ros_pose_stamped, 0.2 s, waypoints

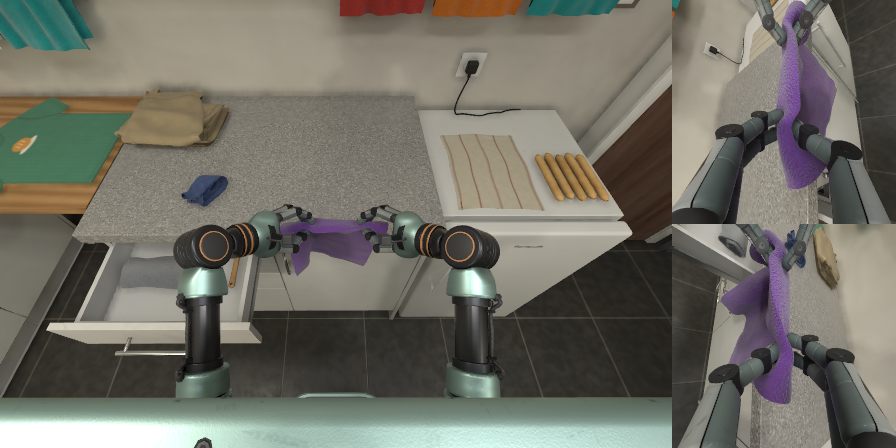R 488 -69 278, 56 62 -55, 70 0 71, 4, tips 0 -11 146, 12 9 148, -12 11 147. L 489 68 279, 56 -61 -56, -70 0 -71, 5, tips 0 13 145, 12 -8 148, -12 -11 147. Base. Head 0 56. Camera 123 0 829, 56 0 -83, 0 -100 0
right_pose: {position: {x: 0.4880, y: -0.0685, z: 0.2778}, orientation: {x: 0.525, y: 0.706, z: 0.474, w: 0.043}}
right_gripper: {position: 0.0038}
right_thumb: {thumb_x: 0.0000, thumb_y: -0.0109, thumb_z: 0.1456}
right_index: {index_x: 0.0115, index_y: 0.0093, index_z: 0.1478}
right_middle: {middle_x: -0.0115, middle_y: 0.0107, middle_z: 0.1469}
left_pose: {position: {x: 0.4887, y: 0.0677, z: 0.2787}, orientation: {x: -0.529, y: 0.706, z: -0.469, w: 0.048}}
left_gripper: {position: 0.0052}
left_thumb: {thumb_x: 0.0000, thumb_y: 0.0130, thumb_z: 0.1455}
left_index: {index_x: 0.0115, index_y: -0.0078, index_z: 0.1478}
left_middle: {middle_x: -0.0115, middle_y: -0.0109, middle_z: 0.1469}
base: {forward: 0.0000, left: 0.0000, turn_left: 0.000}
head: {pan: 0.000, tilt: 0.980}

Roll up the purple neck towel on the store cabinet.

right_pose: {position: {x: 0.4879, y: -0.0690, z: 0.2782}, orientation: {x: 0.520, y: 0.706, z: 0.478, w: 0.045}}
right_gripper: {position: 0.0000}
right_thumb: {thumb_x: 0.0000, thumb_y: 0.0007, thumb_z: 0.1406}
right_index: {index_x: 0.0115, index_y: -0.0018, index_z: 0.1427}
right_middle: {middle_x: -0.0115, middle_y: 0.0015, middle_z: 0.1433}
left_pose: {position: {x: 0.4894, y: 0.0680, z: 0.2793}, orientation: {x: -0.528, y: 0.706, z: -0.469, w: 0.047}}
left_gripper: {position: 0.0009}
left_thumb: {thumb_x: 0.0000, thumb_y: 0.0017, thumb_z: 0.1409}
left_index: {index_x: 0.0115, index_y: 0.0037, index_z: 0.1426}
left_middle: {middle_x: -0.0115, middle_y: -0.0025, middle_z: 0.1436}
base: {forward: 0.0003, left: 0.0000, turn_left: 0.000}
head: {pan: 0.000, tilt: 0.974}
